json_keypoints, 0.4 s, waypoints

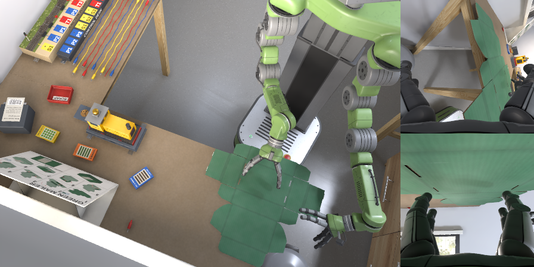R 546 50 872, 75 17 -64, -21 98 1, 126, tips 19 -74 147, 18 74 147, -18 74 147, -18 -74 147. L 618 306 820, 55 -68 -48, -15 -64 75, 126, tips 18 101 127, 18 -100 130, -18 -101 130, -18 101 130. Base. Camera 1019 27 2281, -33 -19 -92, -55 84 2
{"right": {"points": [455.9, 30.1, 948.5, 561.2, -21.5, 871.2, 530.7, 121.4, 872.3], "thumb": [18.6, -74.3, 146.7], "index": [18.4, 73.8, 146.7], "middle": [-18.4, 73.7, 146.7], "ring": [-18.4, -73.8, 146.7]}, "left": {"points": [551.6, 387.8, 876.8, 607.1, 258.8, 874.6, 629.0, 352.7, 764.9], "thumb": [18.4, 100.9, 127.2], "index": [18.4, -100.5, 129.8], "middle": [-18.4, -100.5, 129.8], "ring": [-18.4, 100.5, 129.8]}, "base": [0.0, 0.0, 0.000]}

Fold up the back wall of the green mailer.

{"right": {"points": [440.7, 42.1, 917.7, 545.7, -10.4, 840.6, 515.8, 132.6, 840.7], "thumb": [18.4, -73.8, 146.7], "index": [18.4, 73.6, 146.7], "middle": [-18.4, 73.6, 146.7], "ring": [-18.4, -73.6, 146.7]}, "left": {"points": [551.2, 421.8, 790.6, 616.3, 297.3, 787.3, 631.0, 393.7, 678.4], "thumb": [18.4, 101.7, 127.3], "index": [18.4, -101.7, 128.9], "middle": [-18.4, -102.3, 128.1], "ring": [-18.4, 101.8, 128.9]}, "base": [0.1, -0.1, 0.000]}
